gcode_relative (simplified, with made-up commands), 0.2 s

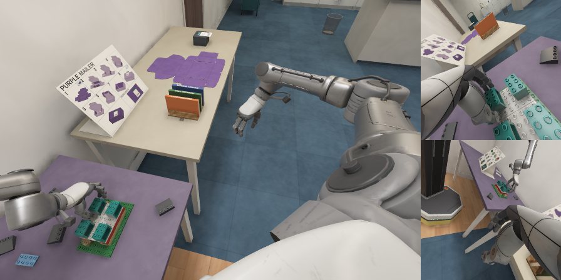R 541 -499 164, 0 0 -100, 0 100 0, 57, tips 13 14 134, 25 87 136, 7 88 135, -11 43 71. L 592 144 86, -1 -2 -100, -73 68 -1, 60, tips 12 -13 134, 25 -89 135, 6 -89 135, -11 -45 65. Base. Camera 122 -44 779, 55 -35 -75, -54 -84 0

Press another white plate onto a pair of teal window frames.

T1 G91 G1 X0.0 Y0.0 Z0.0 A0.0 B0.0 C0.0 S57.0
T2 G91 G1 X0.0 Y0.0 Z0.0 A0.0 B0.0 C0.0 S57.3
T2 M100 (thumb) 0.2 -0.9 0.0
T2 M100 (index) 0.0 1.6 -0.4
T2 M100 (middle) 0.0 1.8 0.0
T2 M100 (ring) 0.0 1.2 3.8
